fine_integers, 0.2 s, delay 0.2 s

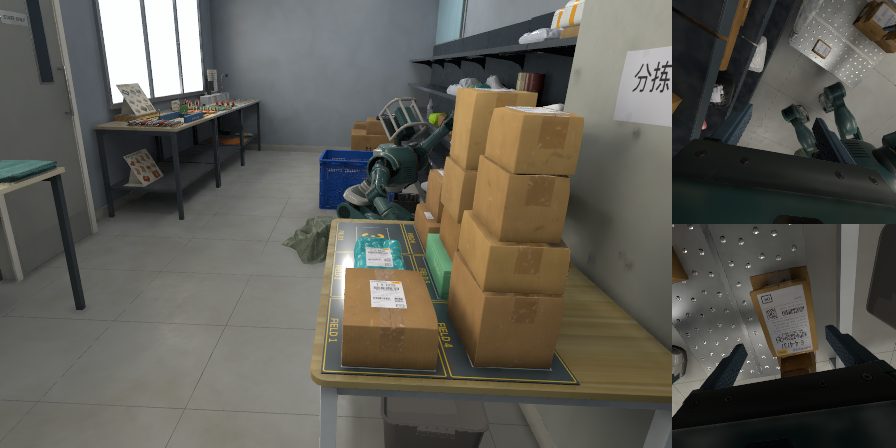R 391 -550 337, 1 1 -100, 53 -85 0, 110. L 459 48 935, -2 2 -100, -68 -74 0, 84. Base. Camera 1063 -2306 1307, -50 80 -34, 84 54 3
39141,-55047,33666,-30146,-8642,-135,10983,45859,4797,93469,-29205,11365,451,8434,0,0,0

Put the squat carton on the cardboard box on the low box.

39324,-55322,32134,-30086,-8882,-128,10983,45866,4791,93461,-29203,11365,454,8434,3,1,0
